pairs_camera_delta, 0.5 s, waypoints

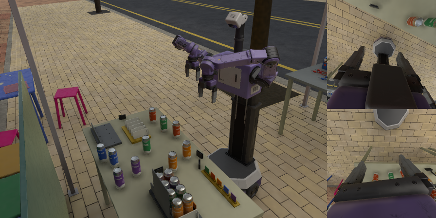R 211 -232 1897, 5 87 49, 62 35 -70, 94. L 259 -66 1554, 5 87 49, -62 -35 70, 94. Base. Camera 1057, -6 -87 -49

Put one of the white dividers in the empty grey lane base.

R: position x=-4 y=+3 z=-2 rotation rx=+0.2 ry=+0.1 rz=-0.2 | L: position x=-3 y=+4 z=-2 rotation rx=+0.2 ry=+0.1 rz=-0.2 | base forward=+109 left=+2 turn_left=+2.6
